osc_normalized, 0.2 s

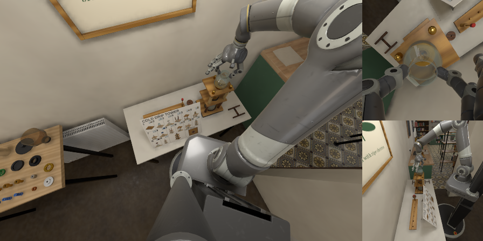R 563 73 435, 0 1 -100, 7 100 1, 47, tips 0 -36 175, 30 98 175, 0 34 177, -30 102 174. Base. Head 17 69. Camera -6 173 996, 35 10 -93, 29 -96 0

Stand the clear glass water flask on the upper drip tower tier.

[0.001, 0.001, -0.023, 0.000, 0.000, 0.000, 0.58, 0.000, 0.000, 0.000, 0.000, 0.000, 0.000, 0.000, 0.000, 0.000, 0.000, 0.000, 0.000, 0.000, 0.000, 0.000, 0.000, 0.000]
